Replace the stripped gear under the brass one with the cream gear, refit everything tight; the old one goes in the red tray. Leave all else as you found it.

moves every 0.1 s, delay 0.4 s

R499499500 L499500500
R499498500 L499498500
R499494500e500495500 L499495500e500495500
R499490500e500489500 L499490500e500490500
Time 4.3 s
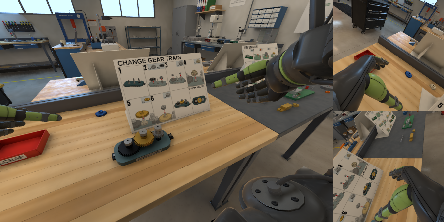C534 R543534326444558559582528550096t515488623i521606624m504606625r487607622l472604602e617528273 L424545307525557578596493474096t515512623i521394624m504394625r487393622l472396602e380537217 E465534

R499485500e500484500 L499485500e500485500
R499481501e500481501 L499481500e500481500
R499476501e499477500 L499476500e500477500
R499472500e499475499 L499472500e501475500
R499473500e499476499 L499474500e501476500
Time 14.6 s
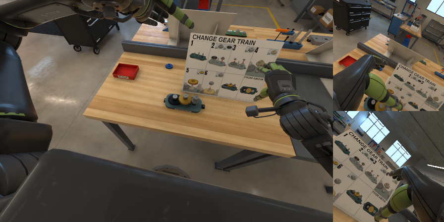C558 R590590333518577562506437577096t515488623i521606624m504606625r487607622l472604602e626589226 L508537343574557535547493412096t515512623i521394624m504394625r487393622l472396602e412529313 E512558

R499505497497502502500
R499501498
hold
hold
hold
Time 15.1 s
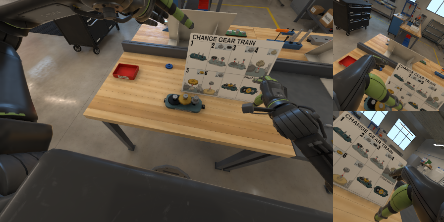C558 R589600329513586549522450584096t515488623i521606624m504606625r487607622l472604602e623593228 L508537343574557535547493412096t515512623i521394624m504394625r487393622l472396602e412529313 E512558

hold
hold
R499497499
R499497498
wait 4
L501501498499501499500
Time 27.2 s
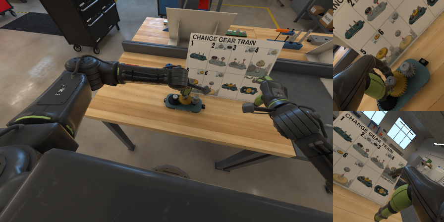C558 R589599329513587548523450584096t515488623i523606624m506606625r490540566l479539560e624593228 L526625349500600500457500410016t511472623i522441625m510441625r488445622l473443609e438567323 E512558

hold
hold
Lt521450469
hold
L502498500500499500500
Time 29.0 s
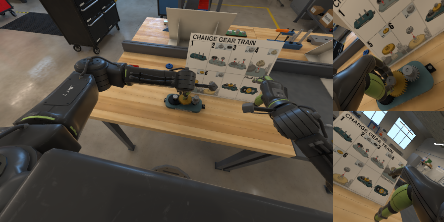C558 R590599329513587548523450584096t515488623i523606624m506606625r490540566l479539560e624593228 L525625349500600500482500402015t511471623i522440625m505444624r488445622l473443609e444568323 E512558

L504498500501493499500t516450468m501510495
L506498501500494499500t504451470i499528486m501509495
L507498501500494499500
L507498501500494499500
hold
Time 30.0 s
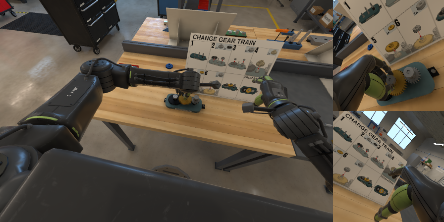C558 R590599329513587548523450584096t515488623i523606624m506606625r490540566l479539560e624593228 L525625349500600499496499400013t513470623i523438625m502445623r488445622l473443609e448570323 E512558

L505498502500495499500
L506498502500494499500t505452471m501510495
L506498502500494499500
L506498502500494499500
L506498502500494499500
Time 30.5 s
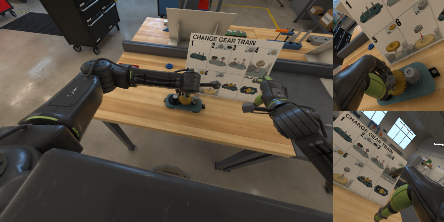C558 R590599329513587548523450584096t515488623i523606624m506606625r490540566l479539560e624593228 L525625349500600500499500400014t517471623i521438625m504446623r488445622l473443609e448570323 E512558

hold
L506498502501499499500t507452471m500512494
hold
hold
L504499500500494499500t505472490i499515495m500507497
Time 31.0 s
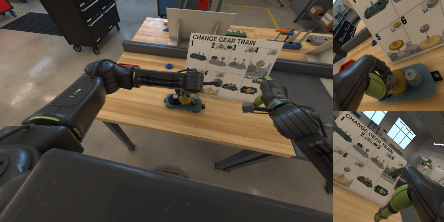C558 R590599329513587548523450584096t515488623i523606624m506606625r490540566l479539560e624593228 L525625349500600499510499400014t516471623i521438625m505446623r488445622l473443609e451571323 E512558

L503499499500486499500t501500500i500501500m501500500
L503499499500471500500t501500500i500501500m501500500e528504496
L503499498499457500500t501499500i500501500e541499495
L503499497500450500500t502493500i499501500m499498501r500498500l500498500e546488495
L502499498500449500500t502485498i499505499m499503499r500499500l499500500e544485493
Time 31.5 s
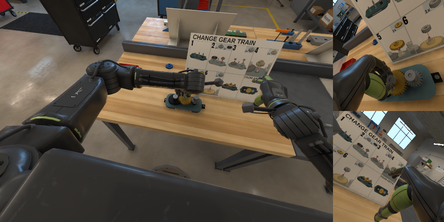C558 R590599329513587548523450584096t515488623i523606624m506606625r490540566l479539560e624593228 L525625349500600500514500401014t514471623i522437625m504445624r488445622l473443609e452571323 E512558

L501499498500449500500t503478495i499509497m500508497e542488490
L500499498500451500500t503482495m501508497l500501500e538486489
L499498499500466500500t501496499i500503499m501503499l501500500e526488492
L499498499t500504500i500499500m500499500r500499500l501498500
L499498499500514500500t500506500i500497500m500497500r500496500l500496500e493492504
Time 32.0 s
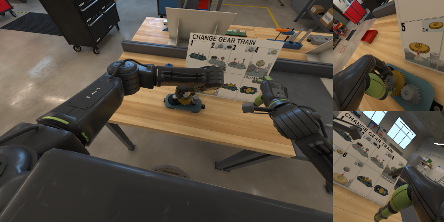C558 R589599329513587548523450584096t515488623i523606624m506606625r490540566l479539560e623593228 L525625348500600500577500437019t513472624i521436626m504438626r488444622l473442609e470569320 E512558

L499498499501539500500t500507500i500495500m500496500r500494500l500494500
L499498499501551499500t501505500i499494500m500491499r500489500l500488500e467483515
L498499499500553500500i499496500r500489500l500488500
L498498499500553500500t501500500m500496499
L499498499500553500500m500501500r500496500e458483509
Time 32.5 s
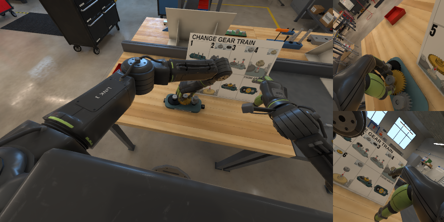C558 R589600329513587548523450584096t515488623i523606624m506606625r490540566l479539560e623593228 L525625348500600500596500471023t513473624i522434626m504436626r488442622l473441609e478564318 E512558

L499499499500553500500
L498499499500552500500m500501500
L498498500500553500500e457487501
L498498500500553499500i500501500
L499499500499551499500
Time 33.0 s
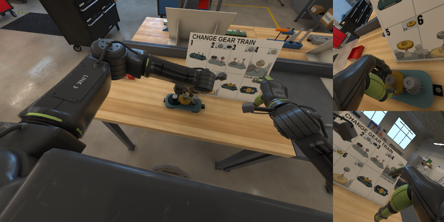C558 R589599329513587548523450584096t515488623i523606624m506606625r490540566l479539560e623593228 L525624348500600500530500405034t514478624i521429626m504428625r488429622l473427609e459554325 E512558

L499500500499548500500e480483497
L499498501500540499500e494476498
L500497501500530498500
L500498501500524499500
L499499501500524500500
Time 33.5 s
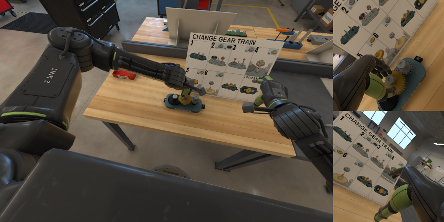C558 R589599329513587548523450584096t515488623i523606624m506606625r490540566l479539560e623593228 L525624348499600499438499422033t514477624i521429626m504429625r488429622l473427609e438549325 E512558

L499499501501525500500e494526501
L499499500500527499500e492543500
L497499500500530500500e497548498
L498500499500532500500e506544497
L499499499500539500500e523539498
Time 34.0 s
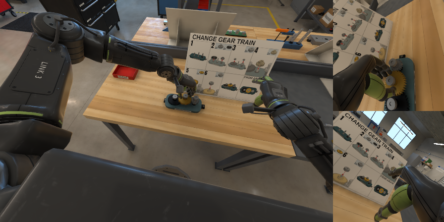C558 R589600329513587548523450584096t515488623i523606624m506606625r490540566l479539560e623593227 L525624348499600500405499470033t514477624i521430626m504429625r488429622l473427609e436542324 E512558

L499500499500546500500t501495500i500506500m500505500r500505500l500504500
L500499499500537499500t501489500i500507500m500510500r500506500l500510500
L500499498500520499500t500495500i500507499m500505500r500506500l500505500
L499499498501508500500t500496500i500502499m500505500r500506500l500505500
Lt500493498i500506498m500500499r500507500l500505500
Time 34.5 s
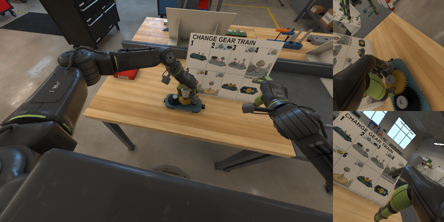C558 R589599329513587548523450584096t515488623i523606624m506606625r490540566l479539560e624593227 L525624348500600500402500519033t514477624i521430626m504429625r488429622l473427609e438564323 E512558

Lt501484495i500509498m500502499
L499499500t502477492i499513497m500504498
L499499500500498500500t502480493i499512497
L499499499500481500500t502482494i499513496m501506498r500502500l500502500
L499499500501462501500t501484495i499512496m501505498e466494499
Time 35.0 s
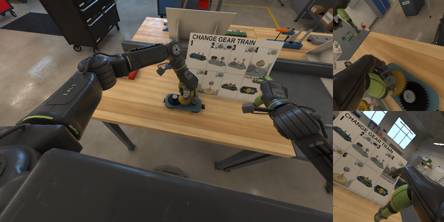C558 R589599329513587548523450584096t515488623i523606624m506606625r490540566l479539560e623593227 L525624348501600499420501560021t515472625i521435625m504438625r488437622l472435609e447567323 E512558

L499499499500457500500t501485496i499511497m500504499e467484500
L499499500500460499500m500503499
L499499500500463500500t502485496i499510497
L499499500500465500500t502486496
L499499499500466500500e493495499
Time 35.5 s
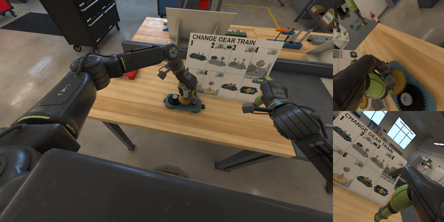C558 R589599329513587548523450584096t515488623i523606624m506606625r490540566l479539560e623593227 L525624348499600500407499536018t515470624i521436626m504438625r488443622l472440609e439566323 E512558

L499499499500466500500
L499499499500464500500
L499499500500461500500
L500499500500458499500
L500499500500454499500
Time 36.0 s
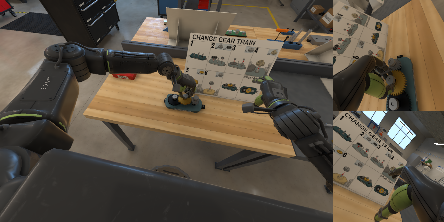C558 R589599329513587548523450584096t515488623i523606624m506606625r490540566l479539560e623593228 L525624348499600500403499475018t515470624i521436626m504438625r488443622l472441609e430558323 E512558

L499499500500449500500e535510503
L500499500500447500500
L500500500500447501500
L499499500500446501500e550513495
L499500499500446501500e550507493
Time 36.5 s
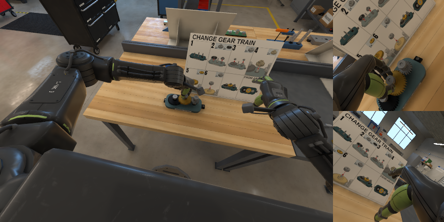C558 R589599329513587548523450584096t515488623i523606624m506606625r490540566l479539560e623593228 L525624348500600499451500413018t514470624i521436626m504438625r488443622l472441609e436564323 E512558

L499500499499446501500e549494493
L499500499499447500500t504486496i500509498e547489492
L499500499500447500500e543492489
L499499499500450500500t503489497i499507498m500502499e539491488
L499499499499465500500t501496499i499502499m500501500e528491491
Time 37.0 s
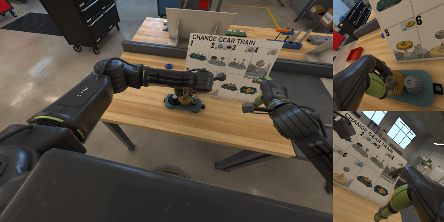C558 R589599329513587548523450584096t515488623i523606624m506606625r490540566l479539560e623593228 L525624348501600500536500407018t514471624i521436626m504438625r488443622l472441609e460569322 E512558

L499500499499485500500t499501500i499499500m500499500r500499500l500499500
L499500499500515500500t499504500i500497500m500497500r500496500l500496500
L499499499500540499500t500505500i500495500m500495500r500494500l500494500e476488512
L499498499500551499500t501506500i500494499m500493500r500489500l500488500
L498498499500553500500i500496499r500489500
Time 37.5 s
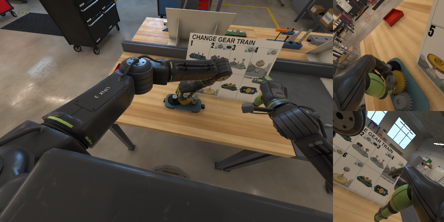C558 R589599329513587548523450584096t515488623i523606624m506606625r490540566l479539560e623593228 L525624348500600500598500478019t514470624i521435626m504437625r488443622l472441609e479564318 E512558

L499499499500553500500t501502500i500499500l500493500e461483511
L499499499500553500500
L499499499500553500500
L498499499500552499500e456486504
L498498500500553499500
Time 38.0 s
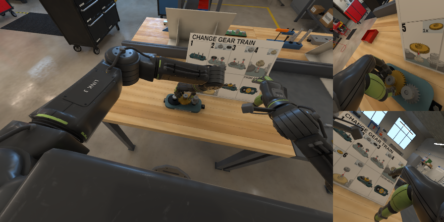C558 R589599329513587548523450584096t515488623i523606624m506606625r490540566l479539560e623593228 L525624348500600500572500431031t514477624i521429625m504431625r488434622l472431609e467559323 E512558

L498498500500553499500e460491499
L499497500500551499500
L499499500500548499500e481480497
L499500501500540499500
L500497502500530499500
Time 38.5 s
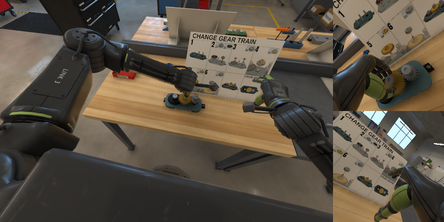C558 R589598329513587548523450584096t515488623i523606624m506606625r490540566l479539560e623593228 L525623348499600499472499404034t515478624i521429626m504429625r488429622l472427609e445550325 E512558

L500497501500524499500
L499498501500523499500
L499499501500525500500e493523500
L499499500501528500500e491541499
L498500499500530500500e497548498
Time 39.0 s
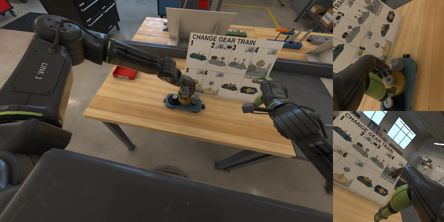C558 R589599329513587548523450584096t515488623i523606624m506606625r490540566l479539560e623593227 L525624348499600499411499453034t515478624i521429626m504429625r488429622l472427609e436542324 E512558

L498499500500532500500e506542497
L499500499500539500500e522538498
L499500499500546500500t500495500i500506500m500505500r500505500l500505500
L499499498500536499500t500489500m500511500r500506500l500510500
L500499498500521499500i500506500m500504500r500506500l500505500
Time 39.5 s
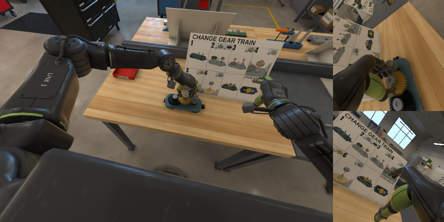C558 R589599329513587548523450584096t515488623i523606624m506606625r490540566l479539560e623593227 L525624348500600500400500500034t515478624i521429626m504429625r488429622l472427609e434556324 E512558

Lt500496500i500506500m500505500r500506500l501505500
L499499499501502500500t501497499i500503499m501500500r500507500l501504500
Lt501491497i500506498m501502499
Lt501485495i500508497m500502498
L499499500500498501500t501486496
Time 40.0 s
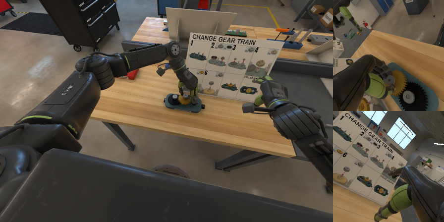C558 R589599329513587548523450584096t515488623i523606624m506606625r490540566l479539560e623593227 L525624348501600499419501558021t515471625i521434626m504437625r488434622l472435610e446567323 E512558

L499499500500481501500t501486496i499509498m500504499r500501500l500502500
L499498499501462500500e465494499
L499498499501457499500e464485499
L499499500500460499500
L499499500500463500500
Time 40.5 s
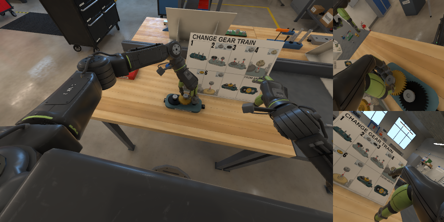C558 R589599329513587548523450584096t515488623i523606624m506606625r490540566l479539560e623593227 L525624348500600500419500559019t515470624i522435626m504437624r488441622l473438610e447567323 E512558

L499499499500465500500
L499499499499466499500e493495499
L499499499499467499500
L499499499500465500500
L500499499500461500500
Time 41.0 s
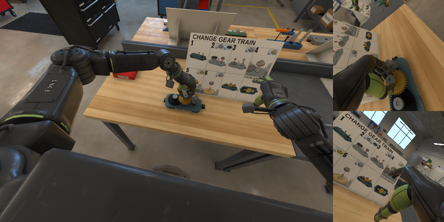C558 R589599329513587548523450584096t515488623i523606624m506606625r490540566l479539560e624593228 L525624348499600500400499493018t515470624i521435626m504438625r488442622l473440610e432560323 E512558

L500499500500458500500
L500499500500453500500
L500499500500449500500e536511503
L500499500500447500500
L500499500500446501500
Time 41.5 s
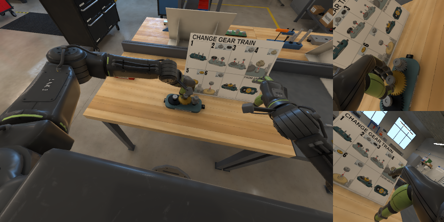C558 R589599329513587548523450584096t515488623i523606624m506606625r490540566l479539560e623593227 L525624348500600500425500434018t514470624i521436626m504438625r488442622l473440610e432560323 E512558

L499499500500446501500t504486496i499509497m500502499e550513495
L499500499499446501500e549508493
L499500499499446501500e549494493
L499499499499446501500e547486492
L499499499500447500500e544492489
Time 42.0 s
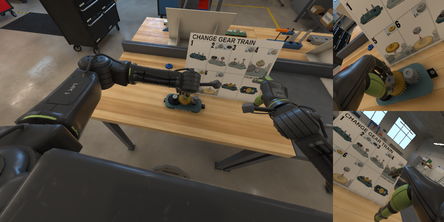C558 R589599329513587548523450584096t515488623i523606624m506606625r490540566l479539560e623593228 L525624348501600500497500400018t514470624i521436626m504438625r488442622l473440610e450567324 E512558

L499499499500450500500t503490497i500507498e539492488
L499499499499464500500t501497499i500502499m500501500
Lt500501500i500499500m500499500r500499500l500499500e514492496
L499499499499514500500t500503500i500497500m500497500r500496500l500496500
L499499499500539500500t500505500i500495500m500495500r500494500l500494500
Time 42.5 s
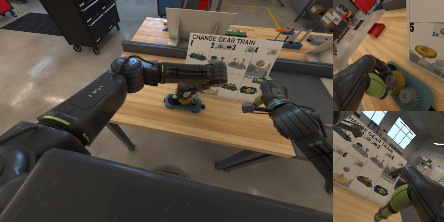C558 R589599329513587548523450584096t515488623i523606624m506606625r490540566l479539560e623593228 L525624348500600501587500451018t514470624i521436626m504438625r488442622l473440610e473566320 E512558

L498499499500551500500t501506500i500494500m500493500r500489500l500488500
L498499498499553500500i500496500r500490500e464484513
L499499499500553500500
L499499499500553500500m501500500e459482509
L499498499500553500500i500501499
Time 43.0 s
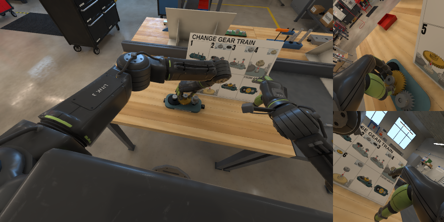C558 R589599329513587548523450584096t515488623i523606624m506606625r490540566l479539560e623593228 L525624348500600501589500455025t514473624i521432626m503434625r488438622l473437610e475561320 E512558

L499498499500553499500
L499499499500553499500e457488501
L498499500500552500500
L498498500499551500500
L499499499499548499500e480484497
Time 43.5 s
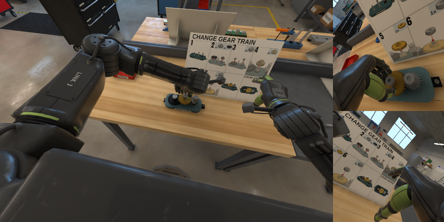C558 R589599329513587548523450584096t515488623i523606624m506606625r490540566l479539560e623593228 L525624348499600500521500402034t514478624i521429626m504429625r488428622l473427610e454553325 E512558

L499499500500540499500
L500498501500530499500e501484499
L500498501500525499500
L500497502500524499500
L499498501500524500500e494526501
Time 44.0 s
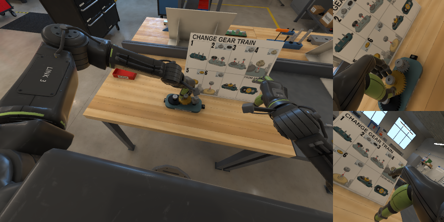C558 R589599329513587548523450584096t515488623i523606624m506606625r490540566l479539560e623593227 L525624347499600499425499434033t514478624i521430625m504430625r488428622l473427610e436546324 E512558

L498499500500527500500e492543500
L497500499500530500500e496545498
L498500499500532499500e506545497
L499499500500539499500e522539498
L499501499500546500500t501496500i500503500m500504500r500505500l500504500
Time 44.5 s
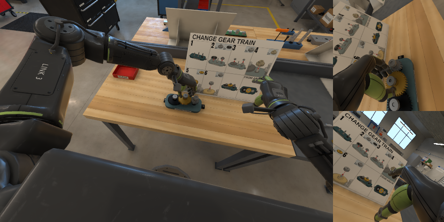C558 R589600329513587548523450584096t515488623i523606624m506606625r490540566l479539560e623593227 L525624348499600500402499478033t514478624i521430625m504430625r488428622l473427610e435546324 E512558

L500499498500537500500t501489500i500510500m500510500r500511500l500510500
L500498498501520500500t500495501i500505501m500503501r500505500l500504500
L499499499501508500500t500496499i499501500m499500500r500504500l500504500
Lt501492497i499502499m500500499
Lt501487496i499505498m500502499r500502500
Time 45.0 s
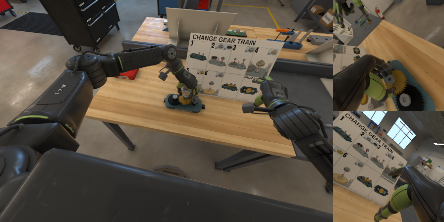C558 R589599329513587548523450584096t515488623i523606624m506606625r490540566l479539560e624593227 L525624348500600499410500544031t515477624i521430625m504431625r488429622l473428610e442566323 E512558

Lt501489497
Lt501489497i500507498m500503499r500502500l500502500
Lm500503499
L499498499501491500500
L499498500501471500500t501488497
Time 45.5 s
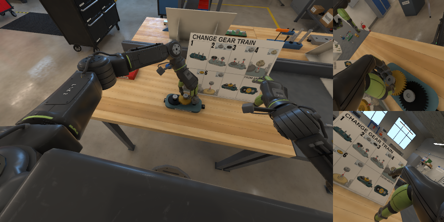C558 R589599329513587548523450584096t515488623i523606624m506606625r490540566l479539560e623593227 L525624348500600499420501560021t515471624i521434625m504435625r488437622l473435610e447567323 E512558

L499498500500458500500r500501500e465490499
L499498499500458500500i499507498l500501500
L499499499500462500500e480480500
L500499499500464499500
L500499499500465499500e490490499
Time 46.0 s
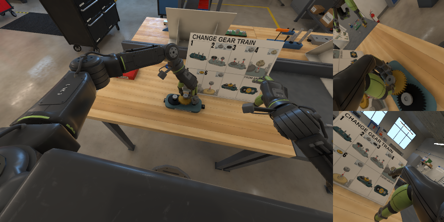C558 R589599329513587548523450584096t515488623i523606624m506606625r490540566l479539560e623593227 L525624348500600500410499544019t515470624i521435625m504437624r488439622l472437610e441567323 E512558

L500499499499466499500
L500499499499466500500
L500499499500463500500
L500499500500460500500
L500499500500455500500
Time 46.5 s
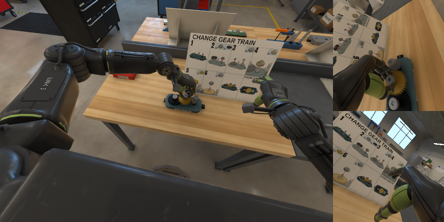C558 R589599329513587548523450584096t515488623i523606624m506606625r490540566l479539560e623593228 L525624348500600500405500469019t514470624i521435625m504437624r488440622l472438610e431558323 E512558

L500499500500450500500
L500499500500447500500
L500499500500446501500e548513500
L500499500500446501500
L499499500500446501500t504487497e550512494
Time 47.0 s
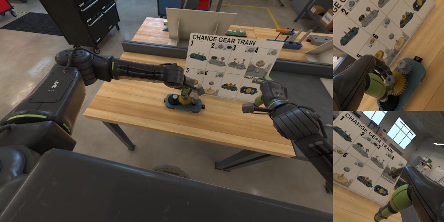C558 R589599329513587548523450584096t515488623i523606624m506606625r490540566l479539560e623593228 L525624348500600499450500413019t514470624i521435625m504437624r488440622l472438610e435562323 E512558

L499499499499445501500e550502493
L499500499499446501500e549488493
L499499499499446501500e546490490
L498499499499445501500e543493487
L498499499499455501500t503494499i500504500m500502500e534493488
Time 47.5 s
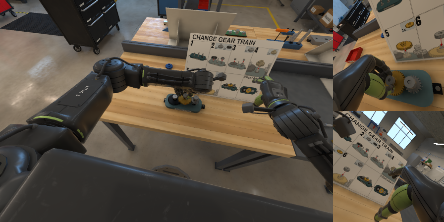C558 R589599329513587548523450584096t515488623i523606624m506606625r490540566l479539560e623593228 L526624348501600500545500410019t513470624i521435625m504437624r488440622l472438610e457569323 E512558

L498499499499473501500t500501500i500501500m500501500e520492492
L498499499499500500500t500502500i500498500m500498500r500498500l500498500
L498500498499529500500t500504500i500496500m500496500r500495500l500495500
L498499498499546500500t500504500i500496500m500496500r500495500l500495500e471487513
L498499498500552500500i500498500
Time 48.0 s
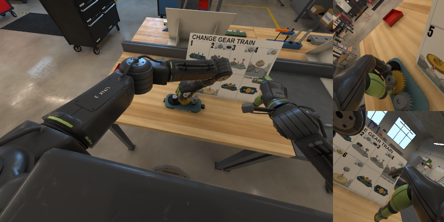C558 R589600329513587548523450584096t515488623i523606624m506606625r490540566l479539560e623593228 L525624349500600501598500478020t513470624i521434625m504436625r488440622l472438610e479564318 E512558

L499499498500553500500t501503500m500498500r500492500l500492500
L499499498500553500500m500498500e461484510
L499498498500553500500t502502500i500499500r500495500
L498498499500553500500e456484505
L498498499500553500500
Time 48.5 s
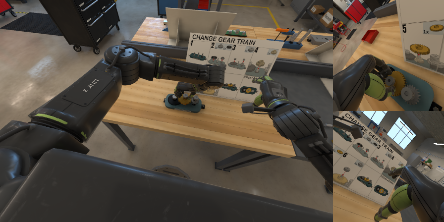C558 R589599329513587548523450584096t515488623i523606624m506606625r490540566l479539560e623593228 L525624348500600500565500424029t513475624i521430625m504431625r488435622l472433610e469559322 E512558

L499499499500553500500e458490500
L499499500500550500500
L499499500500546499500e475487497
L499500500499542499500l500501500e486480497
L499498501499535499500
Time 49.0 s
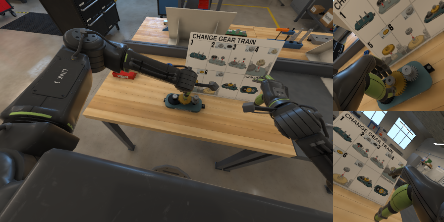C558 R589599329513587548523450584096t515488623i523606624m506606625r490540566l479539560e623593228 L525623348499600500472500404032t515477624i521430625m504430625r488428622l472426610e447550325 E512558

L499497501500528499500
L499497501500524499500
L499499501500524500500
L499499501500526500500e493530501
L499500500500529500500e492544499
